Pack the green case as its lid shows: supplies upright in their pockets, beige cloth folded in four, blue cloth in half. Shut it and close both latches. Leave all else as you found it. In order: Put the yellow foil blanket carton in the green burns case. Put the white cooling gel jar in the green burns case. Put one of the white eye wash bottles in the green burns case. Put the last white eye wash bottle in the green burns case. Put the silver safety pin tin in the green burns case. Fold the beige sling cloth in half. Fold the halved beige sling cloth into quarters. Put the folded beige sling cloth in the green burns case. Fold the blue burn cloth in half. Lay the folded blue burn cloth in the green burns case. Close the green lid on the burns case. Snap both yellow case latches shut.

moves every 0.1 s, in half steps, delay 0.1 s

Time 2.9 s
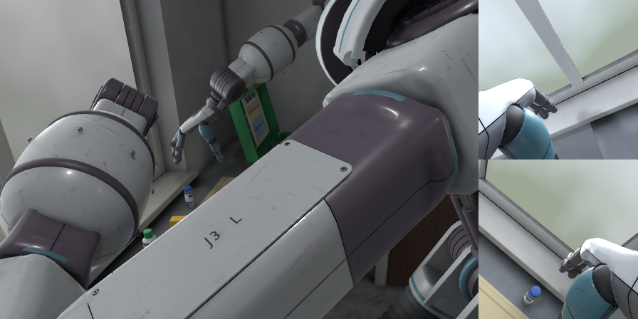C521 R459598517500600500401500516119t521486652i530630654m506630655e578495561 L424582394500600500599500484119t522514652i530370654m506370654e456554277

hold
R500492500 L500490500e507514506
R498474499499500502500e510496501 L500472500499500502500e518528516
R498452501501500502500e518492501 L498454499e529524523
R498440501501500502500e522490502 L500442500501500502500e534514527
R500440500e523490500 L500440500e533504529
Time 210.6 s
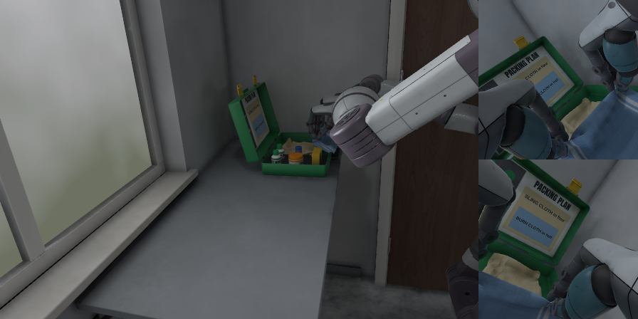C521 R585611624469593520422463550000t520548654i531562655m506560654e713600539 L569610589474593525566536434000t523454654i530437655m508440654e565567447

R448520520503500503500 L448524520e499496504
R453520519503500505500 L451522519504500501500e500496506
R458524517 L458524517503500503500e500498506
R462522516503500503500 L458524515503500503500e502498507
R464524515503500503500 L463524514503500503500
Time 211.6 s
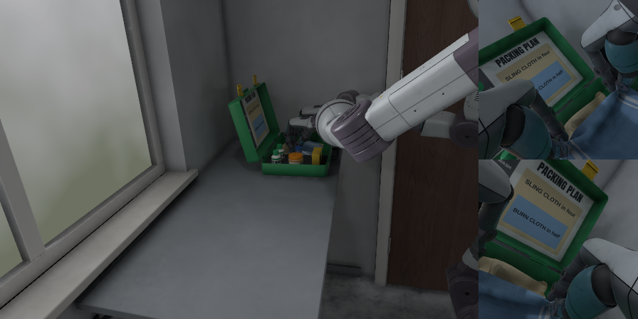C521 R562624634465591523424458549000t520548654i531562655m506560654e693602544 L546622599470591529565542436000t523454654i530437655m508440654e566566451

hold
hold
hold
L499500502
hold
hold
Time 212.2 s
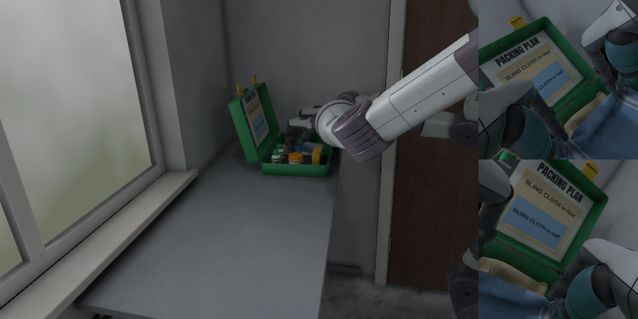C521 R562624634464590523424457549000t520548654i531562655m506560654e693603544 L546622599470591529564542436000t523454654i530437655m508440654e567566452

R500500500
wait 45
R495504503 L496504501
R490506505 L491508504
R486510506 L486510506
R483510508 L483510508e498492508
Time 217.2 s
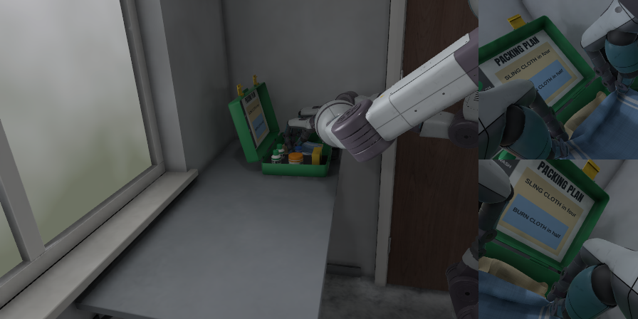C521 R561624634464590523424457549000t520548654i531562655m506560654e692602545 L545623599470591529564542436000t523454654i530437655m508440654e567566452

R484508506 L484508506
R488506505 L488506505
R495504503 L495504503
L498500501
R500500500
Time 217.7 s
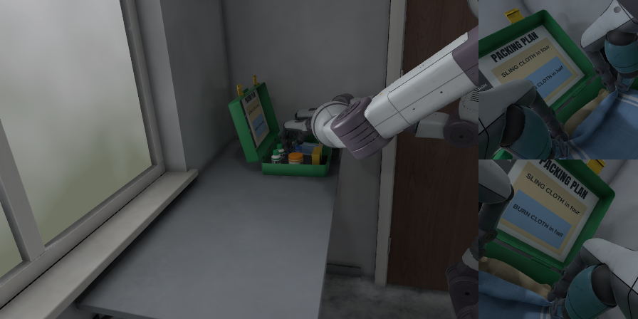C521 R557626636464591523424458549000t520548654i531562655m506560654e688602546 L542625601470591529564542436000t523454654i530437655m508440654e567565454

hold
hold
hold
hold
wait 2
R498500501
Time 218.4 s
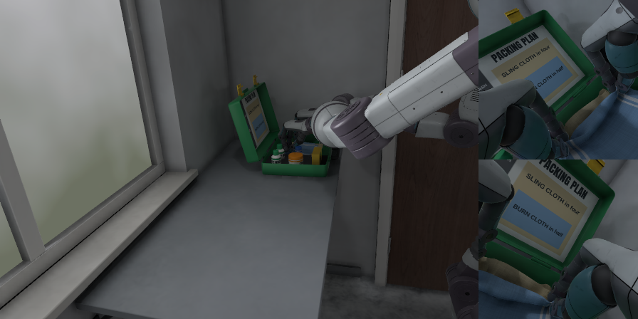C521 R557626636464590523424457549000t520548654i531562655m506560654e688602546 L542625601470591529564542436000t523454654i530437655m508440654e567565454

hold
R500500500
hold
hold
hold
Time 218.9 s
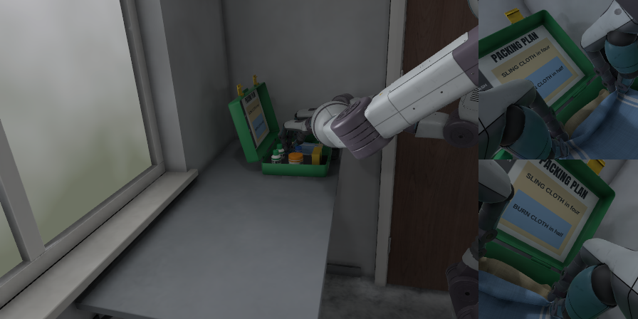C521 R557626636464591523424457549000t520548654i531562655m506560654e688602546 L542625601470591529564542436000t523454654i530437655m508440654e567565454

hold
hold
hold
hold
hold
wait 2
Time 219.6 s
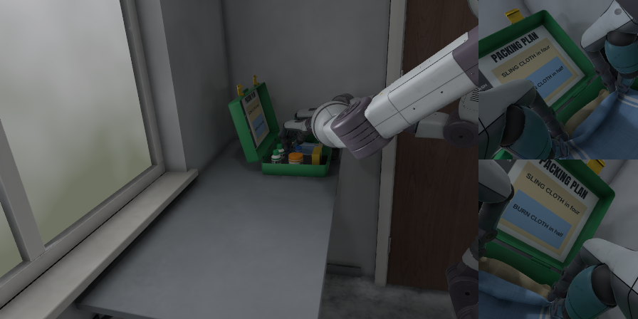C521 R557626636464590523424457549000t520548654i531562655m506560654e688602546 L542625601470591529564542436000t523454654i530437655m508440654e567565454

hold
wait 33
R500500500501500502500 L500500500508502502500
R500498500505498506500t504529487i497483492m500495496 L500498500512504503500t502470487i498519492m498505496
R500498500506498508500t502503496i499506499m499514500 L502498501514506502500t500496496i499495499m498486500
R496494499505498510500t500478500i498529501m500528501 L501494504514504502500t498522500i499474500m498468502
